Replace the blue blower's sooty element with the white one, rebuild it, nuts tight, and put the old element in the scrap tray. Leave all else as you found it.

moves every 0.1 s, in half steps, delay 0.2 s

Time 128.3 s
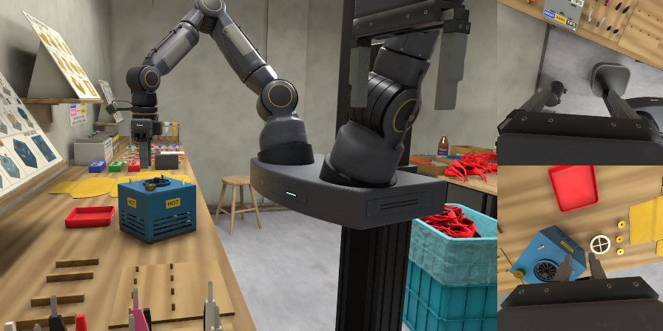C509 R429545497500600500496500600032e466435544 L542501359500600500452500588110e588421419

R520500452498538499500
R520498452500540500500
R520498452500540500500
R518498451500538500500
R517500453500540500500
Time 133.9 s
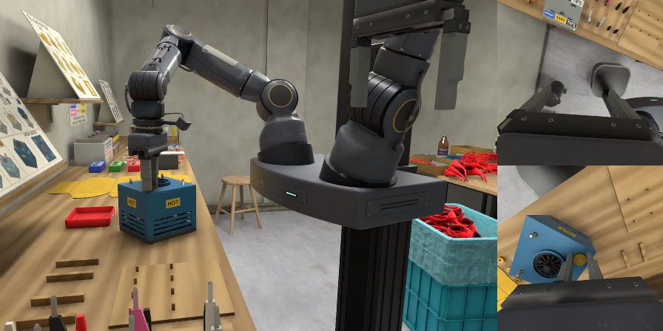C509 R441551462500600500484500401031e444460532 L542501359500600500452500588110e588421420

R503500503500542500500
R501498503500584500500
R501498503500606500500e512478490
R502498501500612500500
R501500503500612500500
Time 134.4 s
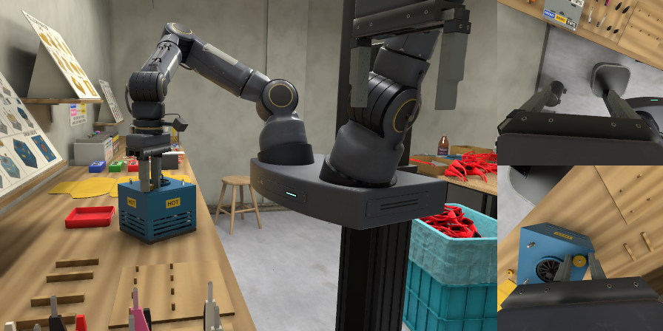C509 R442552461500600500458500409031e445458531 L542501359500600500452500588110e588421420

R500498500500612500500
R502498501500610500500e513480488
R502498501500612500500
R501498503500612500500
R501498503500612500500
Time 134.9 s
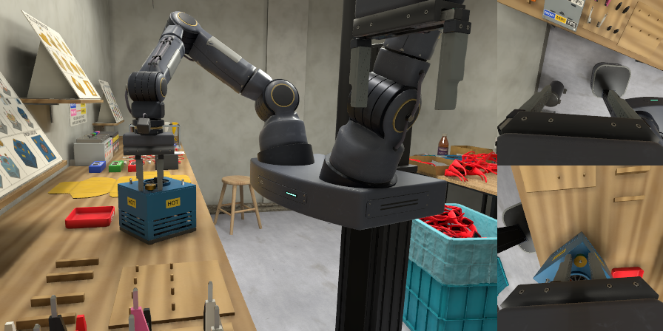C509 R442552461500600500401500485031e449452528 L542501359500600500452500588110e588421420

R501498503500610500500
R501498503500612500500e514482484
R502500501500612500500
R502500501500610500500
R502498501500610500500
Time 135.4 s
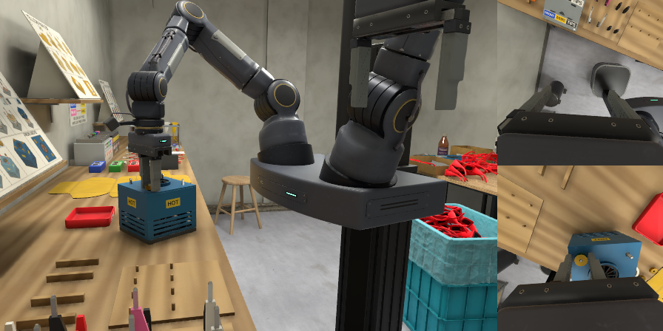C509 R442551461500600500433500574031e453446523 L542501359500600500452500588110e588421420

R501498503500610500500
R499498502500608500500e519484482
R499498502499610502500
R501498503499610502500
R504498501500602500500
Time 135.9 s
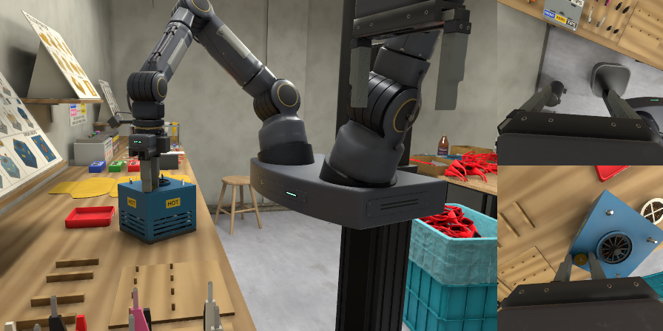C509 R442552461501600500525500597031e459441517 L542501359500600500452500588110e588421420

R502498501500566500500e508494490
R499498502500526500500
hold
hold
R502500501500500500479
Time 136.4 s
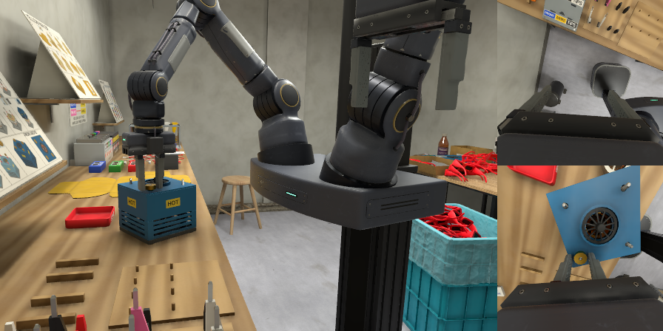C509 R442551461500600500581500559031e462438514 L542501359500600500452500588110e588421420

hold
hold
R501498503
hold
hold
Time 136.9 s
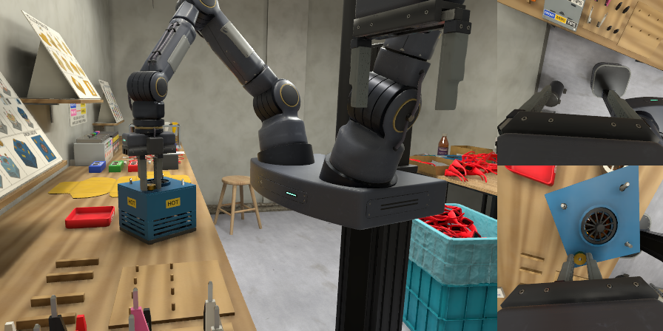C509 R442551461500600501581499559022e462438514 L542501359500600500452500588110e588421420

R499498502497492501500
R499498502497456501500
R499498502498416499500
R499498502500394500500
R500498500499388502500
R498498499499386502500
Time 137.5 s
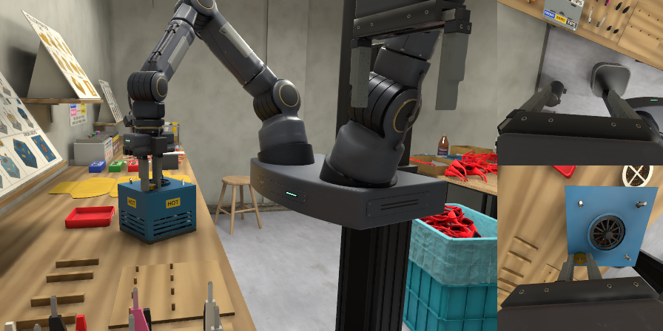C509 R442551462501600500553499585022e461439516 L542501359500600500452500588110e588421420

R498498499497386501500e476522525
R498498499497388501500
R499498497497390501500
R499498497498386499500
R499498496498388499500e477526522
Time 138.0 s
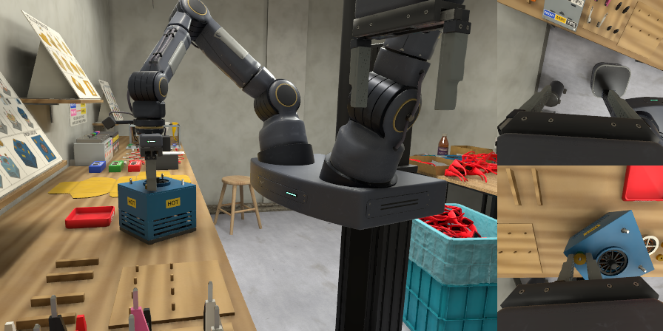C509 R442551462500600500459500591022e456444521 L542501359500600500452500588110e588421419

R499498496497388501500
R499498496497386501500
R500498494497388501500e479526518
R502498494498386499500
R502498494498386499500
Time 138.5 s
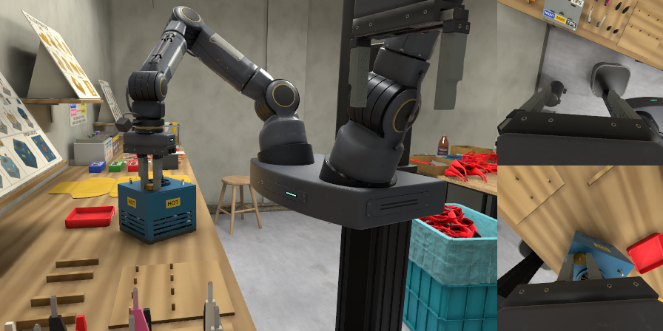C509 R442551462500600501401500517022e451449526 L542501359500600500452500588110e588421419

R502498494498388499500
R504498495498386499500e483530517
R504498495498388499500
R506500496499388497500
R506500496499396497500
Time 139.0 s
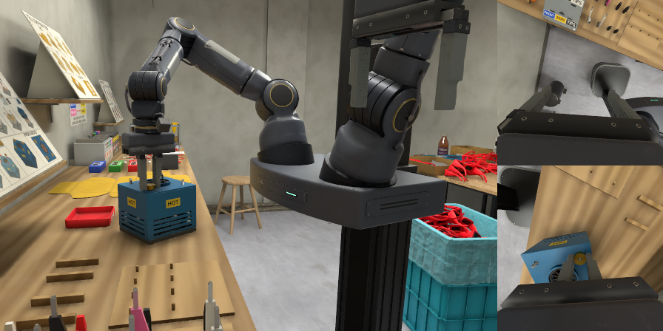C509 R441551462499600501432500427022e446455530 L542501359500600500452500588110e588421419

R506500496499432497500
hold
hold
hold
R502498501500500500500
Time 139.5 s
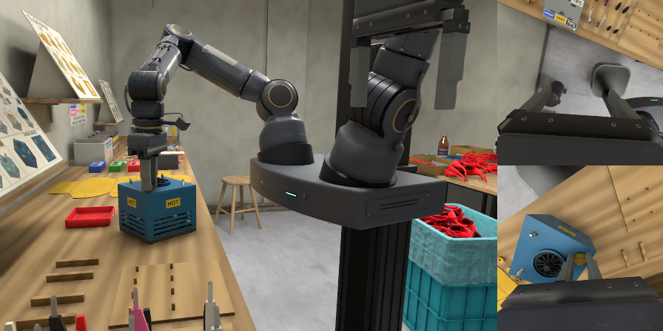C509 R441551462500600500484500401022e444459533 L542501359500600500452500588110e588421420

hold
hold
hold
R502498501500500500510
R502498501500500500509
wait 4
R502500501498516499500
R504500499498556499500
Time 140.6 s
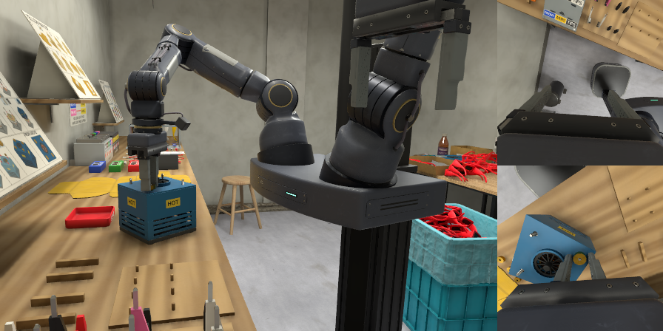C509 R441551462500600500484500401031e444459533 L542501359500600500452500588110e588421420

R506500500500592500500
R504498499500608500500e512478485
R502498501500612500500
R501498503500612500500
R501498503500610500500
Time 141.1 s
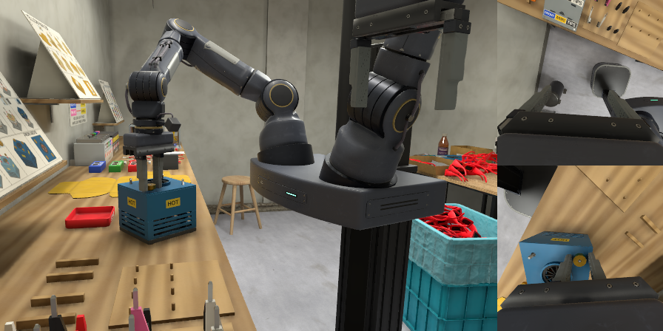C509 R442551461500600500436500423031e446456530 L542501359500600500452500588110e588421420

R502500501500610500500e514480486
R502500501500612500500
R502500501500610500500
R501498503500612500500
R501498503498610499500
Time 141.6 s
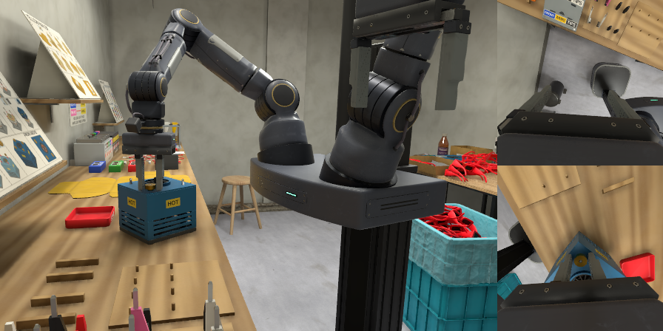C509 R442552461500600500401500510031e450450526 L542501359500600500452500588110e588421420

R501498503498612499500e516482485
R501498503500612500500
R502498501500612500500
R502498501500612500500
R501498503500612500500e518484481
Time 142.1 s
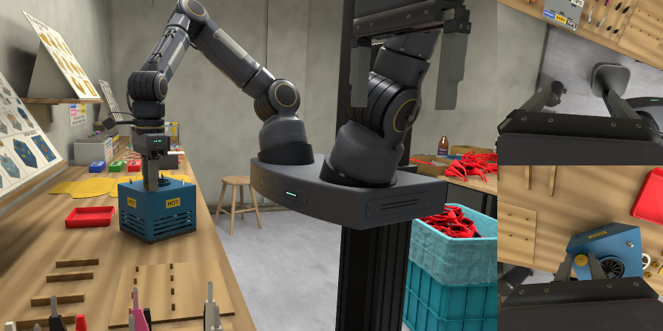C509 R442551461500600500445500584031e455444522 L542501359500600500452500588110e588421420

R501498503500610500500
R501500503500612500500
R502500501500610500500
R500498500500594500500
R499496502500554500500
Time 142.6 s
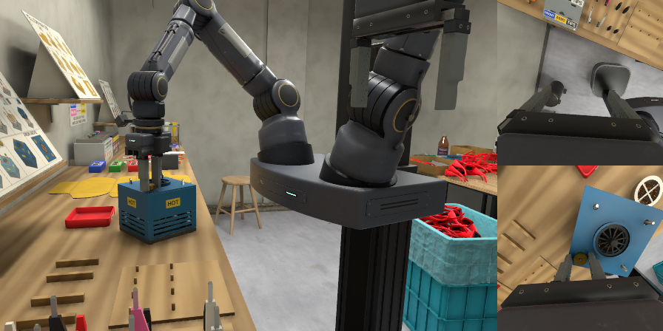C509 R442551461500600500548500588031e461439516 L542501359500600500452500588110e588421420

R501498503
hold
hold
R502498501500500500479
hold
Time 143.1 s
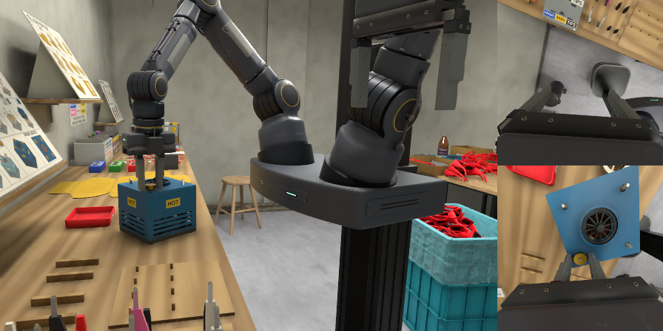C509 R442551461500600500581500559031e463437513 L542501359500600500452500588110e588421420

hold
hold
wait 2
R499500502497496501500
R499500502497464501500
R499500502500422500500e481514523
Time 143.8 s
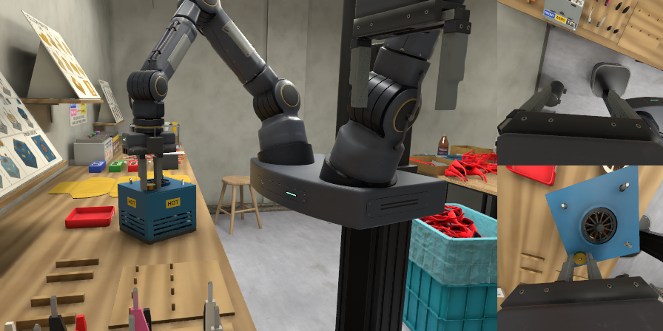C509 R442551461500600500581499559022e463437513 L542501359500600500452500588110e588421420

R499500502500396500500
R499500502500390500500
R498500499498388499500
R498500499498388499500e474520525
R498500499497386501500
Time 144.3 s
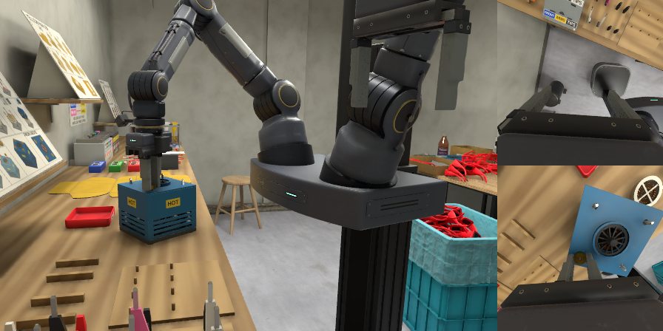C509 R442551462500600500530500595022e460440517 L542501359500600500452500588110e588421420

R499500497497386501500
R499500497497388501500e477524523
R499500496497388501500
R499500496498388499500
R499500496498386499500
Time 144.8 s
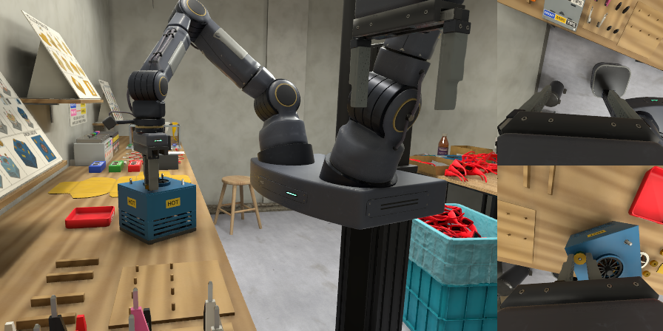C509 R442551462500600501437500578022e454445523 L542501359500600500452500588110e588421419

R500500494498386499500e480528520
R502500494498388499500
R502500494498388499500
R502500494496386499500
R505500493496388499500e479530518
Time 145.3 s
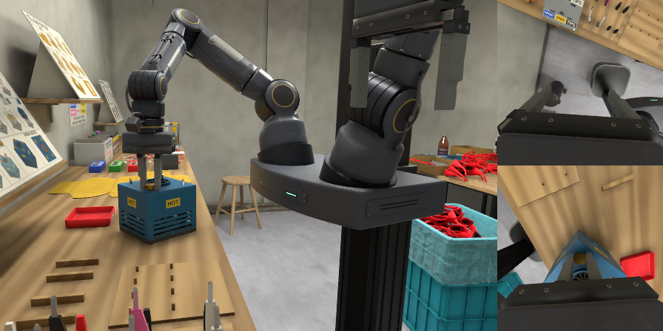C509 R441551462500600501400500492022e450451528 L542501360500600500452500588110e588421419

R505500493498388499500e479532516
R506500496498390499500e482530515
R506500496498390499510
R506500496498422499509
R508500496498462499500
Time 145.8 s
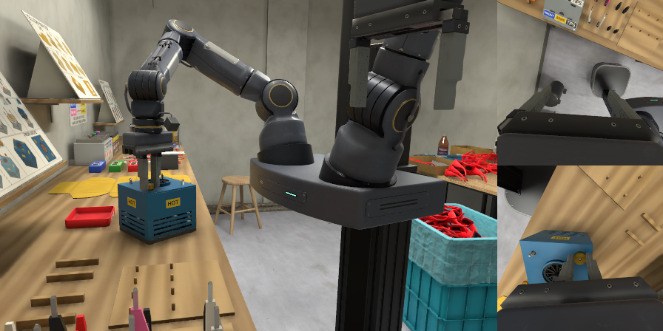C509 R441551462500600501451500413022e445457532 L542501359500600500452500588110e588421420

hold
hold
hold
R501500503500504500500
R501500503500536500500
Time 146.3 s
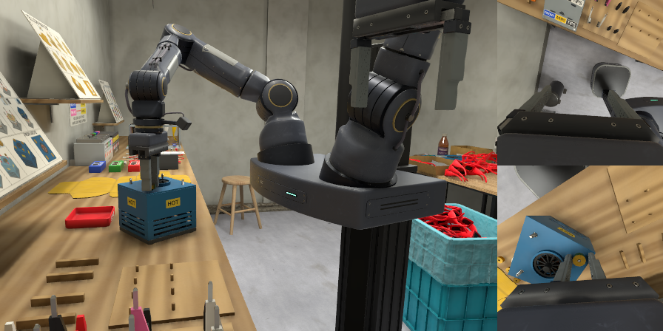C509 R442551461500600500485500401031e444459532 L542501359500600500452500588110e588421420

R501498503500576500500
R501498503500602500500e510482489
R502498501500612500500
R500500500500612500500
R500498500498610499500
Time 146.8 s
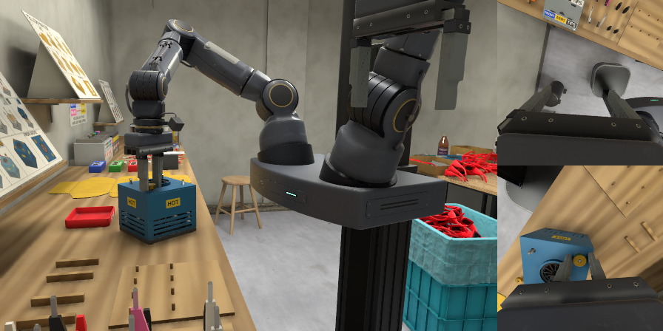C509 R442551461500600500444500417031e446456531 L542501359500600500452500588110e588421420

R501498503498610499500
R501498503500610500500e514480486
R502498501500608500500
R501500503500612500500
R501498503500610500500
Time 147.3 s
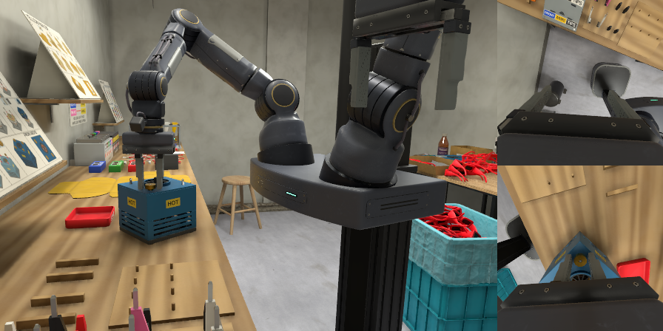C509 R442551461500600500400500501031e450450527 L542501359500600500452500588110e588421420

R501498503501612498500
R502498501500612500500e517484483
R502498501500612500500
R501500503500610500500
R501498503500610500500
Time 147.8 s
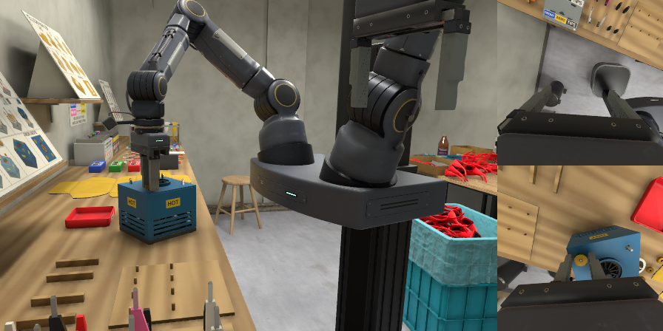C509 R442551461500600500446500584031e455445522 L542501359500600500452500588110e588421420

R502498501500610500500
R502498501500610500500e518484481
R499500502499612502500
R499500502500608500500
R502498501498576499500
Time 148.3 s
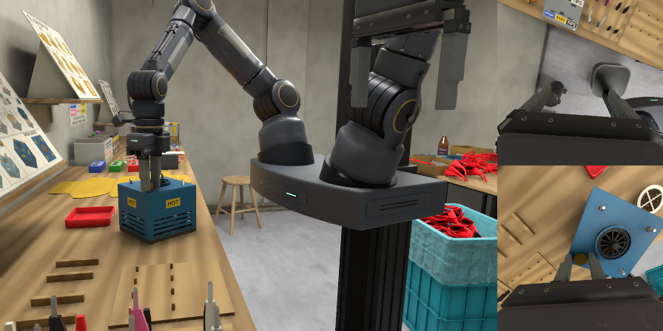C509 R442551461500600500539500592031e460440517 L542501359500600500452500588110e588421420

R502496501500534500500
R501498503
hold
hold
hold
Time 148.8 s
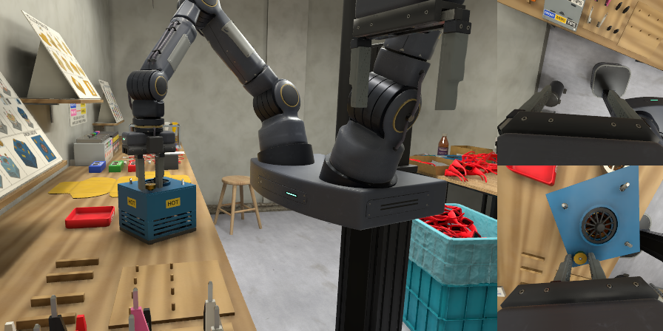C509 R442551461500600500581500559031e463438513 L542501359500600500452500588110e588421420

R501498503500500500479
hold
hold
hold
hold
hold
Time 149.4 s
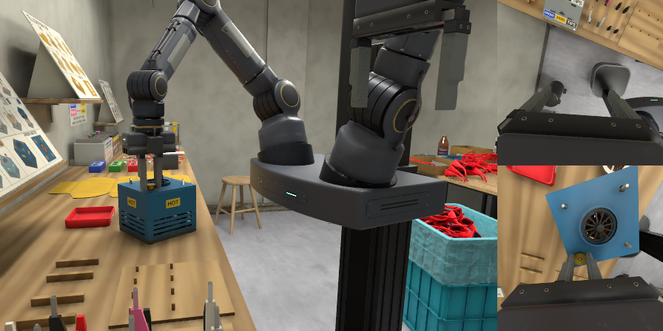C509 R442551461500600501581499559023e463438513 L542501359500600500452500588110e588421420

R500500500497484501500
R500500500497444501500
R500500500497406501500
R500500500497390501500e475518527
R500500500497388501500
R500500500498388499500
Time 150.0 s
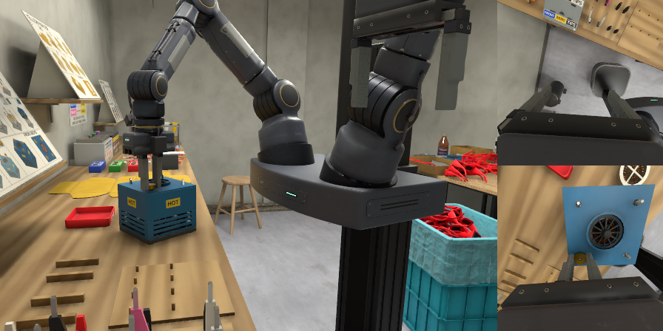C509 R442551462500600500564500577022e461439515 L542501359500600500452500588110e588421420

R498500499498388499500
R499500497497388501500e476524525
R499500497497388501500
R499500497497386501500
R499500496497388501500
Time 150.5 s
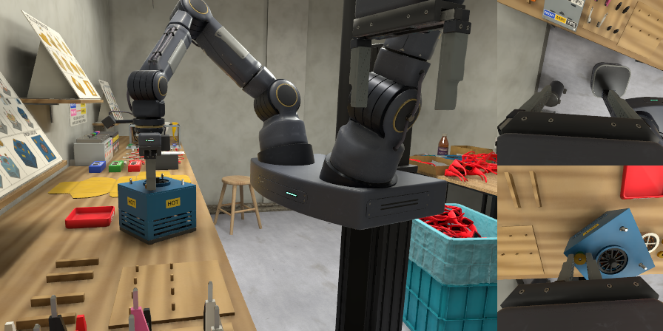C509 R442551462500600501463500593022e456444521 L542501359500600500452500588110e588421419

R499500496498388499500e478526520
R501500496498388499500
R502500494498390499500
R502500494498388499500
R502500494498388499500e479530518
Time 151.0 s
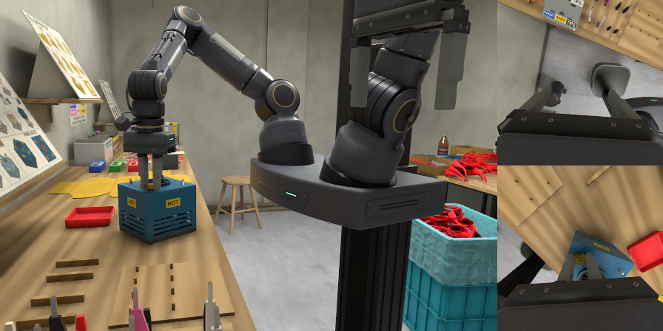C509 R442551462500600501402500520022e451449526 L542501359500600500452500588110e588421419

R504500495498386499500
R504500495498388499500
R504500495498386499500
R506500496499388497500e482532515
R506500496499404497510
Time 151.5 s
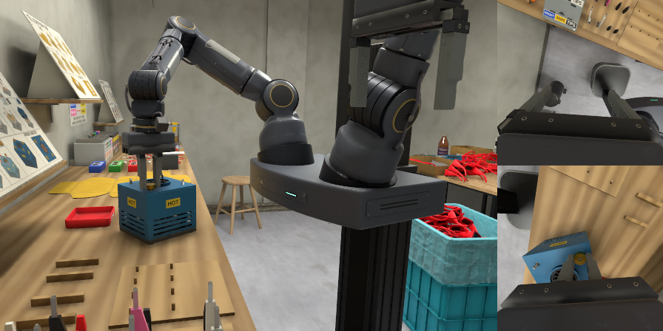C509 R441551462499600501429500430022e447455530 L542501359500600500452500588110e588421419

R506500496499444497509
hold
R504500499
R503500503500516500500
R501500503500556500500
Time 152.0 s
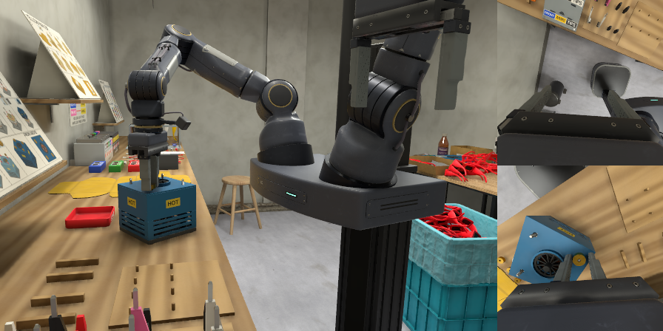C509 R442551461500600500484500401031e444460532 L542501359500600500452500588110e588421420

R502498501500590500500
R501498503500608500500e512478490
R501498503500612500500
R501498503500612500500
R500498500500612500500e514478486
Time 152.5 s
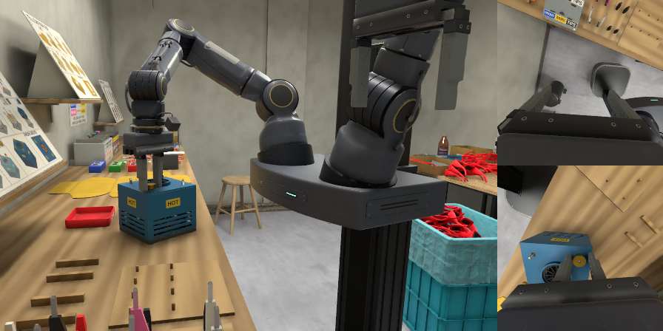C509 R442551461500600500436500423031e446456531 L542501359500600500452500588110e588421420

R502500501500610500500
R501500503500612500500
R502498501500610500500
R501498503500610500500e516480485
R501498503500612500500
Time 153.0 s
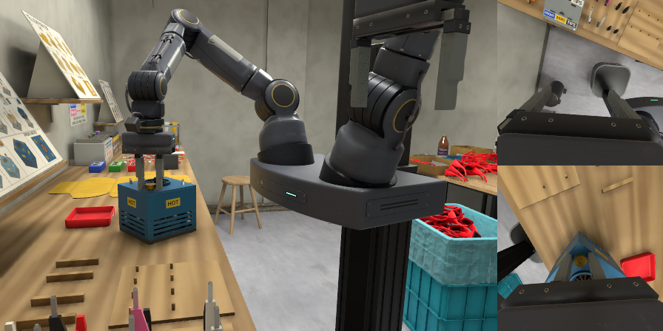C509 R442551461500600500401500511031e450450527 L542501359500600500452500588110e588421420

R501498503500610500500
R502498501500610500500
R502498501500612500500e518482481
R501500503500610500500
R499500502500610500500
